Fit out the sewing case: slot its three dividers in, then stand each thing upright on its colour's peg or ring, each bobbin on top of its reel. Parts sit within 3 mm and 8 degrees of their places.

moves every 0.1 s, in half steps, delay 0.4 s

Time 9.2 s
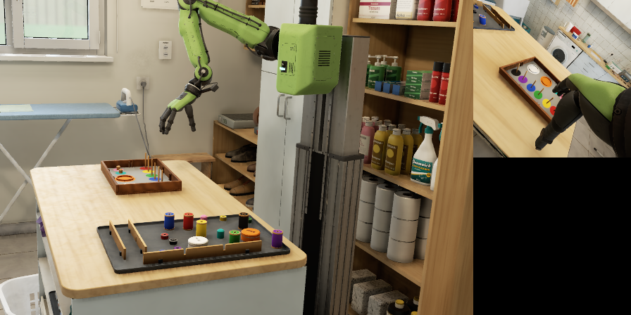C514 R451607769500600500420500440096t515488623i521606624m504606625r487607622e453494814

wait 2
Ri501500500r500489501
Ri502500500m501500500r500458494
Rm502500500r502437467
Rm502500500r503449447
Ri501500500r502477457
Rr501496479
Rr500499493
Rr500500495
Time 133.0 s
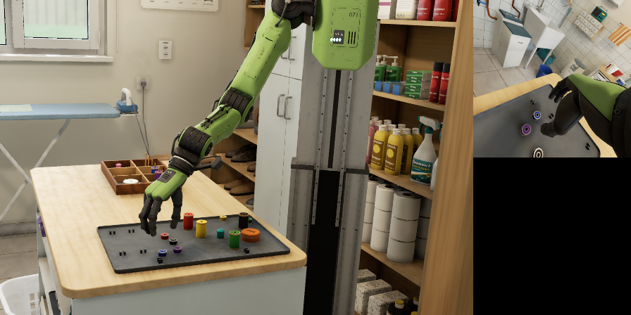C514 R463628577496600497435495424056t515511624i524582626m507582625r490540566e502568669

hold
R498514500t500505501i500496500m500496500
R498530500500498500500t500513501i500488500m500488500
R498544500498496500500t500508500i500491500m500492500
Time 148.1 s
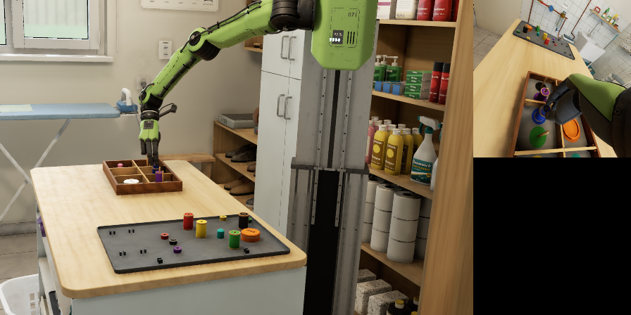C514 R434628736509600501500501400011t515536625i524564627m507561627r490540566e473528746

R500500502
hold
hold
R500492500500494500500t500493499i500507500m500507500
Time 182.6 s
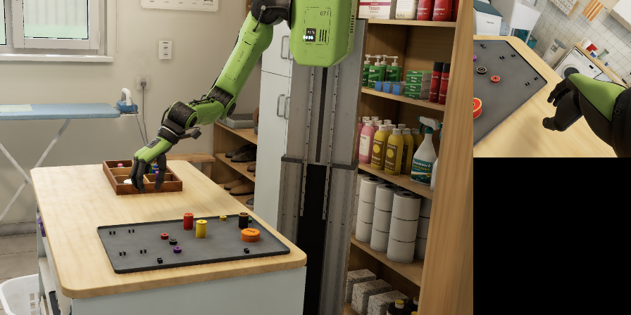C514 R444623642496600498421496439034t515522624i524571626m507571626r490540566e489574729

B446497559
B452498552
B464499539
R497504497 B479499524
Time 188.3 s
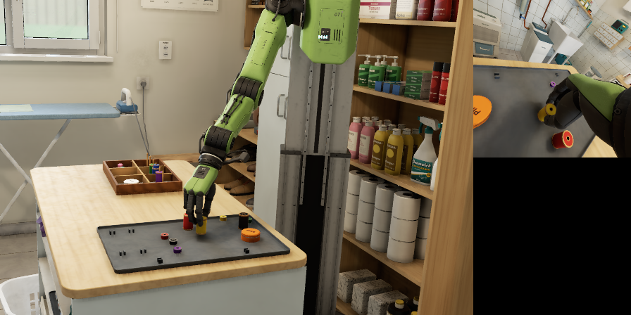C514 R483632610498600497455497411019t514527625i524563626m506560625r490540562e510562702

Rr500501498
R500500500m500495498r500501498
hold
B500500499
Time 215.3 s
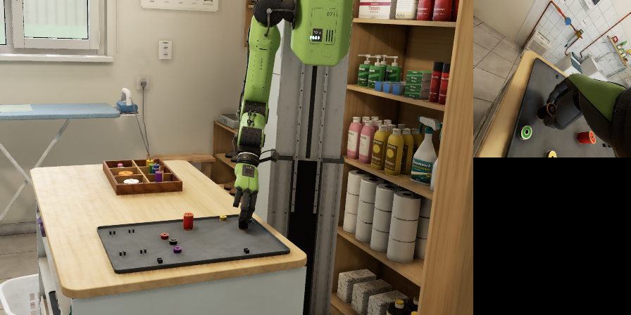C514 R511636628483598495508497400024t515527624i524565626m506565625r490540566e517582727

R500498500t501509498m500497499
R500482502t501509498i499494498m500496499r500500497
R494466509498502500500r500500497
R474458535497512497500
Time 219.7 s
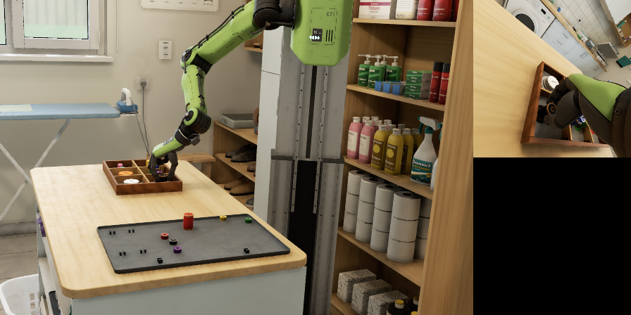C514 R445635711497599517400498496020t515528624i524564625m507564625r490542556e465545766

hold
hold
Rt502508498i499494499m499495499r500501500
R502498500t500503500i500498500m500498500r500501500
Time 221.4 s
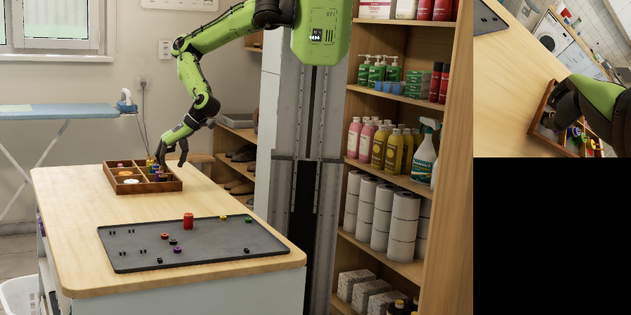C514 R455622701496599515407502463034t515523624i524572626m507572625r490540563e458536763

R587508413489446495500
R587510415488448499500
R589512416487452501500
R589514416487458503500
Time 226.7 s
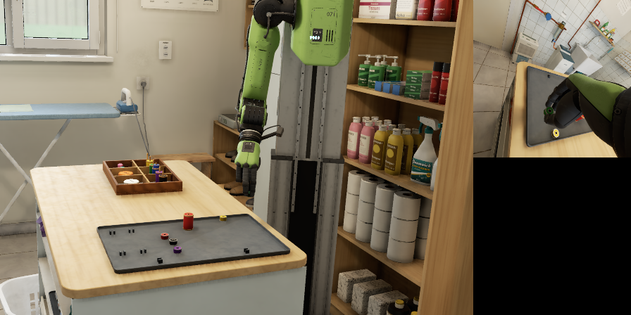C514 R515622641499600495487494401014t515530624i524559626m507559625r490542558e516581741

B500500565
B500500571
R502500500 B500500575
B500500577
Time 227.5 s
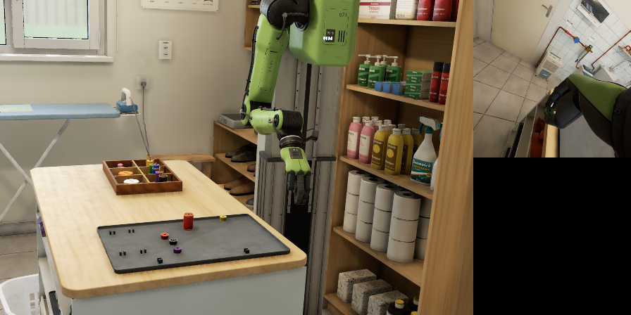C514 R552622629501600495520495402014t515530624i524559626m507559625r490542558e519581725

B500500558
B500500549
B500500538
R498500500 B500500526
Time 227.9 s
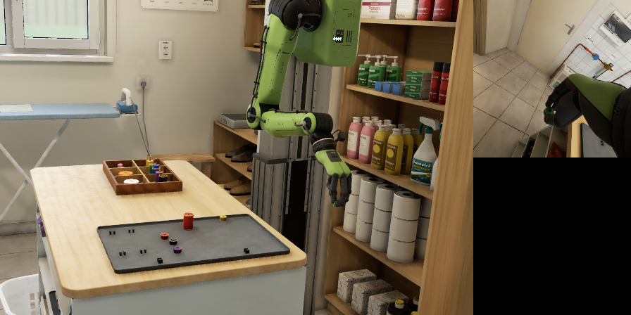C514 R578622628502600495541495409014t515530624i524559626m507559625r490542558e524581715

B500500514
R498500502 B503500504
B511500499
B523500499
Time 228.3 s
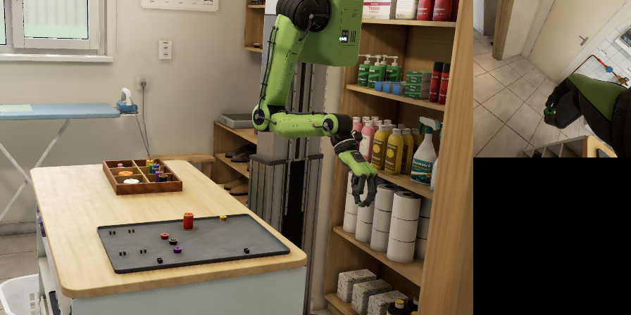C514 R593622631503600495553495415014t515530624i524559626m507559625r490542558e529581708

B535500500
B545500500
R506502493 B554500501
B560500501
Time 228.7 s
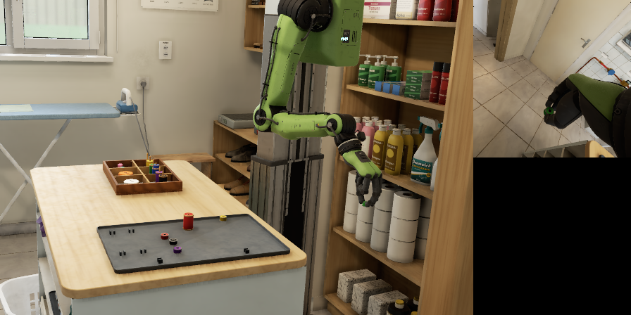C514 R596622630503600495554494416014t515530624i524559626m507559625r490542558e531581706

B564500501
B565500501
B564500501
B561500501
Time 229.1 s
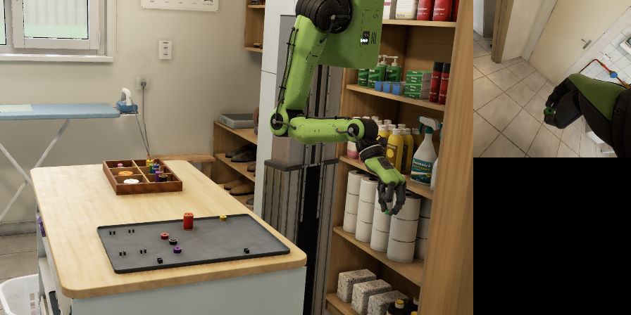C514 R609622613503600495554494416014t515530624i524559626m507559625r490542558e542581692

B556500501
B548500501
B538500501
B527500500
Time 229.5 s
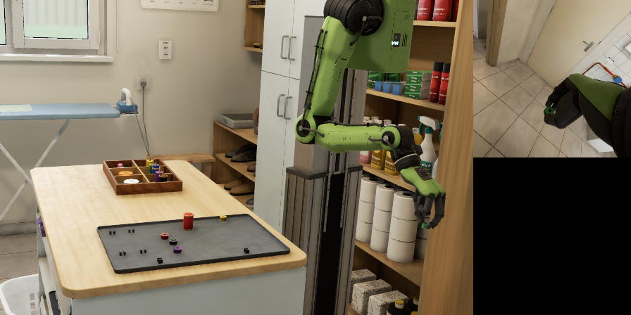C514 R627622591503600495555495416014t515530624i524559626m507559625r490542558e560581670

B515500500
B505500499
B499500494
B499500487
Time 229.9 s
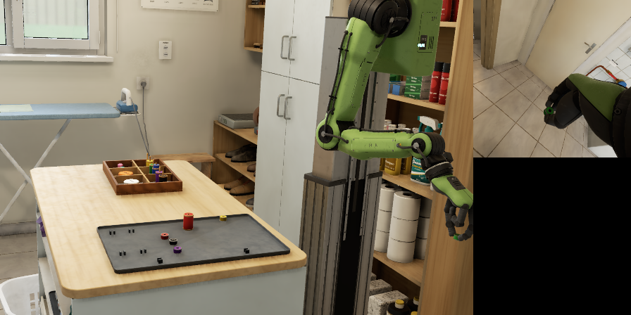C514 R640622575502600496555495417014t515530624i524559626m507559625r490542558e573581653

Rt502507499i499494498r500500499 B500500480
R500502498 B500500473
B500500467
B500500460
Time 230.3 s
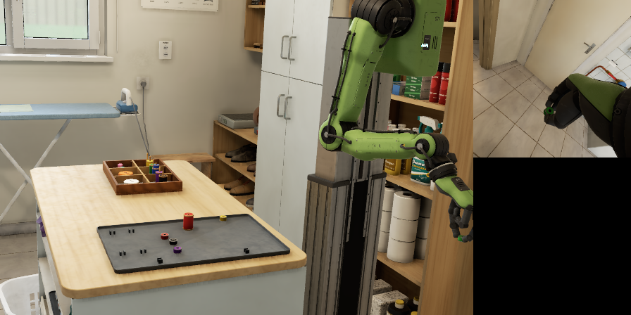C514 R640622574503600495554495416014t515530624i524559626m507559625r490542558e575581650

R498498502t501505499i499496499m500499500r500500501 B500500454
B500500448
Rr500500502 B500500444
R500500500i499495498 B500500439
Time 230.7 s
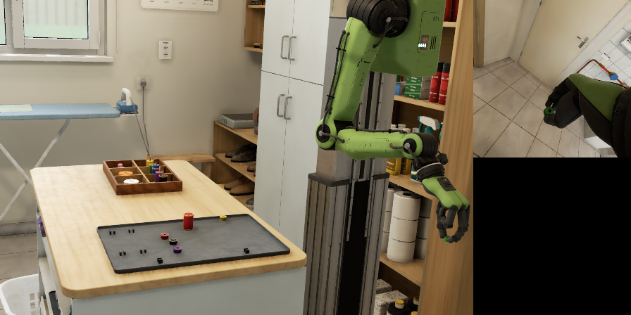C514 R630622572502600495547495412014t515530625i524558626m507559625r490542557e573581653

B500500434
B500500429
R498500500500502500500 B500500426
B500500423
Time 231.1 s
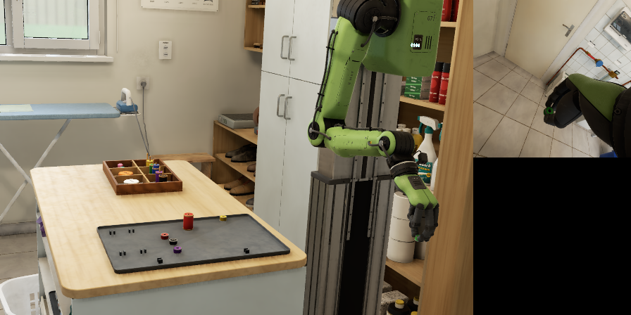C514 R611622571501600495532495405015t515529625i524559626m507559625r490542559e568581660

R500500500 B500500420
B500500417
B500500416
B500500415
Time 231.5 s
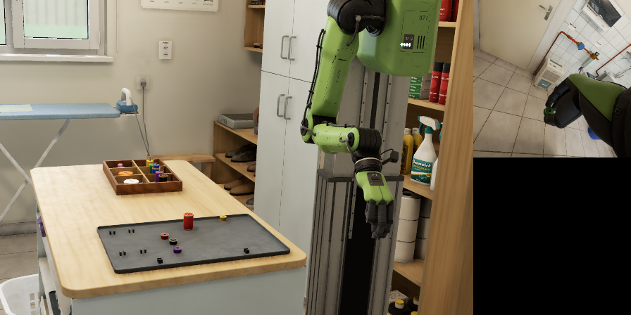C514 R587622574500600495510495401014t515529625i524558626m507559625r490542559e563581670

B500500415
B500500415
B500500416
B500500417
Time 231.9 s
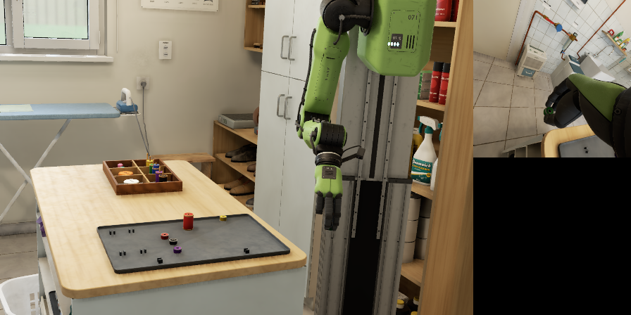C514 R560622584499600495485495401014t515529625i524558626m507559625r490542559e561581682

B500500418
B500500421
B500500425
B500500428
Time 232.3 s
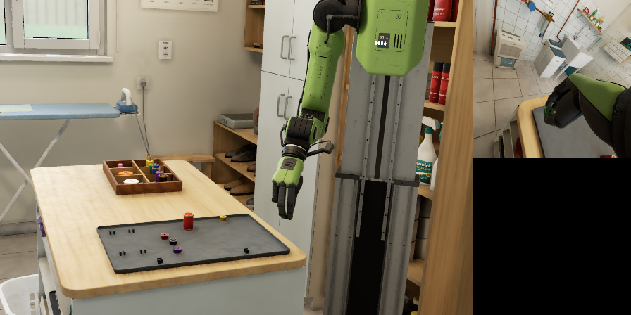C514 R536622601498600495461495408014t515529625i524558626m507559625r490542559e562581696

B500500432
B500500437
B500500442
B500500446
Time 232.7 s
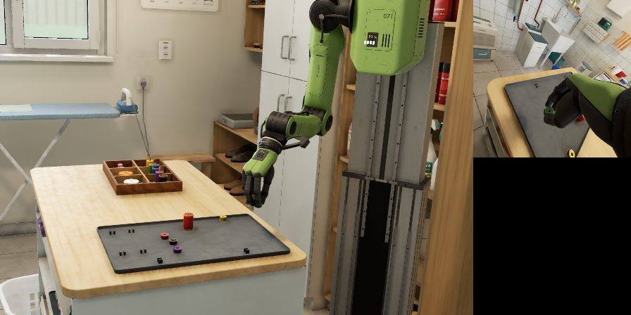C514 R518622621497600496440495420014t515529625i524558626m507559625r490542559e566581708

B500500452
B500500458
R500500498 B500500465
R500500498500500500500 B500500471
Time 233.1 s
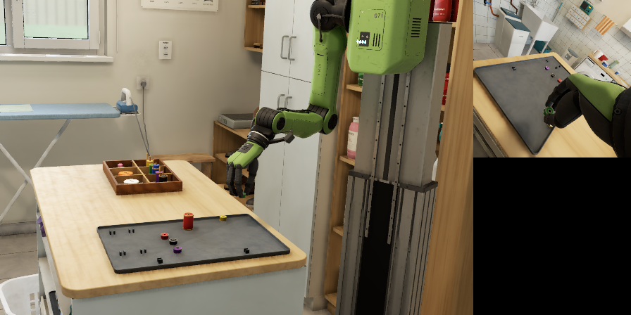C514 R508622640496600496426495432014t515529625i524558626m507559625r490542559e571581716

B500500478
B500500485
R500500498 B500500492
hold
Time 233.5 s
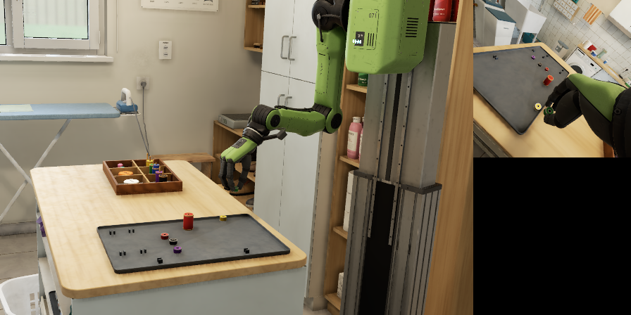C514 R503622653496600497419495442014t515529625i524558626m507559625r490542559e575581722

hold
hold
R481492502500504500500
R458484505500510500500
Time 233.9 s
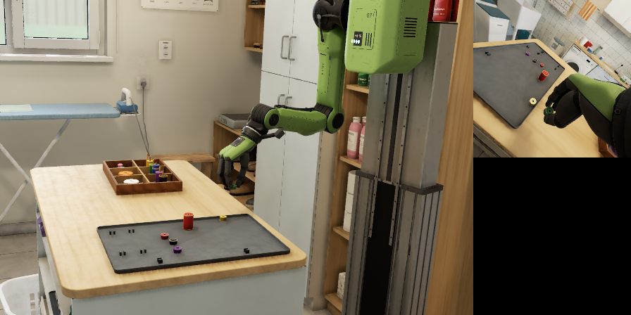C514 R502622657496600497417495445014t515529625i524558626m507559625r490542559e577581723

R428474510498520500500
R404464517498528500500
R389458528500536500500
R382456539500542498500
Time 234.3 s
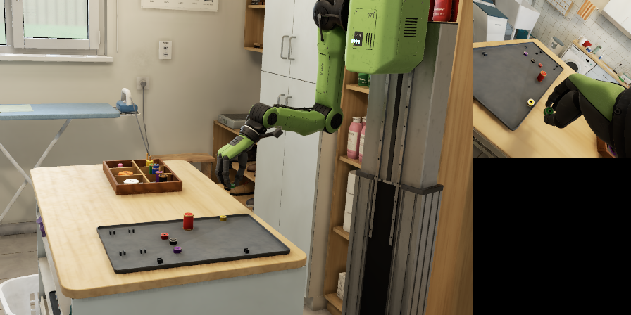C514 R499621657495600497415494447014t515529625i524558626m507559625r490542559e576581723

R384454552500546498500t502506499
R389454565500550498500t502507498
R396458577500554498500t502508498i499495498
R401460584500556498500r500500499
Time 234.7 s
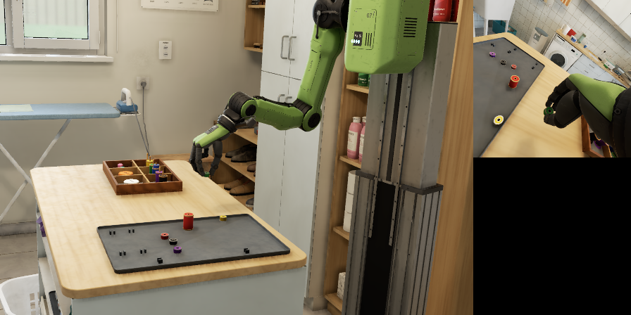C514 R479613661496600497406495467014t515529625i524558626m507559625r490542559e558580723

R409460592500560500500i499494498
R416460600500564500500
R427462606500566500500r500500499
R436464611498568500500
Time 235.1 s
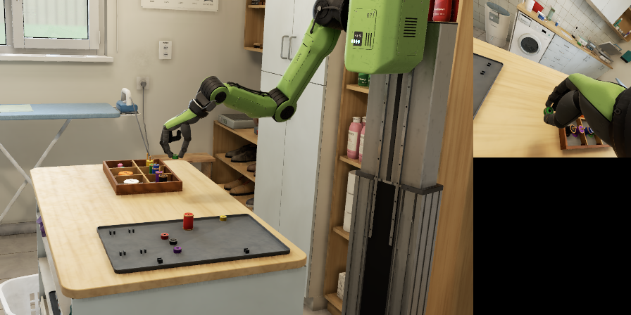C514 R455604675497600498400497505014t516530625i524559626m507559625r490542559e537573724

R448466613498570502500
R460468612498570502500
R473470611500570502500
R482472607499570504500
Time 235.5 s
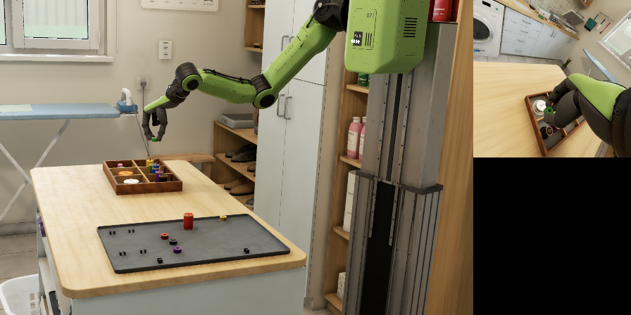C514 R437596696497600498414499551014t516530625i525559626m507559625r490542558e522563727

R493476601499570504500
R503480595500570502500
R513488587500568502500
R520494574502560500500
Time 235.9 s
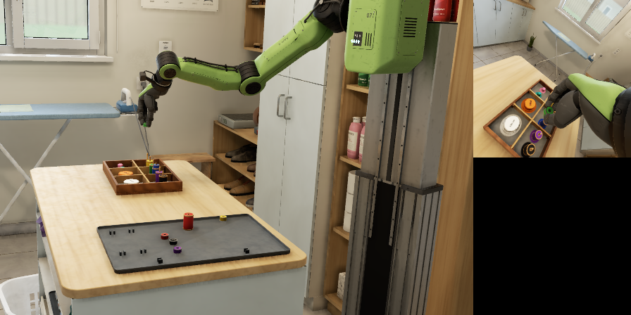C514 R429590720496600498452500588014t516530625i525559626m507559625r490542558e512553729

R521498554502546500500t502506498
R519500535502530498500t501505499i498495499r500500501
R511500515502516498500
R505500503
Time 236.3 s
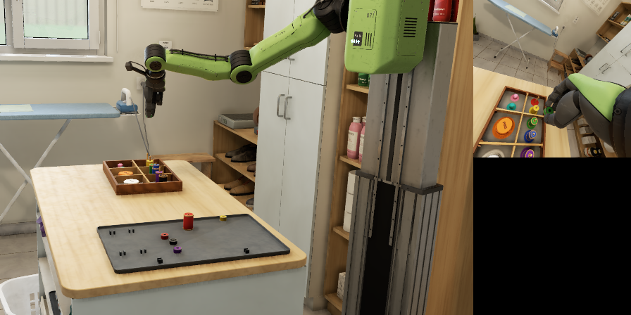C514 R429587739493600500501500600014t516530625i525559626m507559625r490542558e505544730

Rr500500501
hold
hold
R500506500e500508500
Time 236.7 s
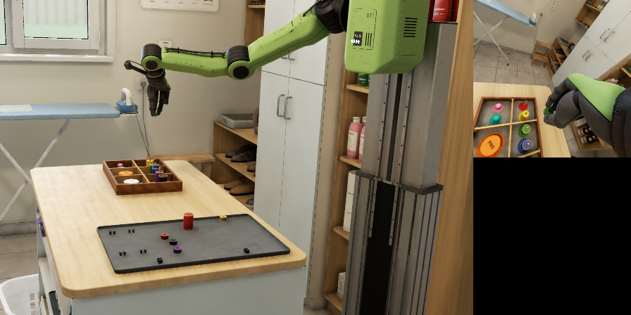C514 R432587746494600502521499598015t516529625i524559626m507559625r490542558e503541730

R500518498e500520500
R500532498e500532500
R498544500e500540500
R500552500e500546498
R500552500500500500500e500546498
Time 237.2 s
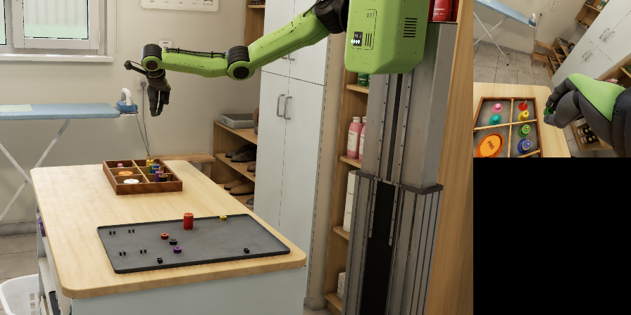C514 R432587746494600502521499598015t516529625i524558626m507559625r490542559e503542730

R500546500e500544500
R500544498e500544500
R500542498e500544500
R500544500e500544500
